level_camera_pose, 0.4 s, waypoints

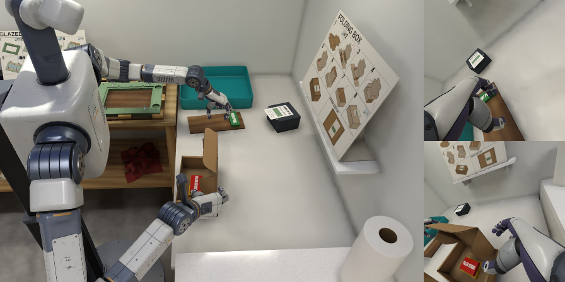R -6 877 694, -9 57 81, 100 7 6, 67, tips 15 6 125, 24 88 125, 7 88 126, -10 40 66, -22 39 59. L 34 957 1181, -5 100 -1, -99 -5 -9, 55, tips 15 -12 124, 24 -82 126, 6 -82 125, -10 -40 66, -21 -39 60. Base. Camera 1854, 1 68 73, 100 -1 0
R498719423491557581600507506067t500500500i500500500m500500500r500500500l500500500 L508739545495600499401495491055t500500500i500500500m500500500r500500500l500500500 B500500500

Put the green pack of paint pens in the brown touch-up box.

R499719423491557581600507506067i500501500l500500499 L526745564499600500401499484055
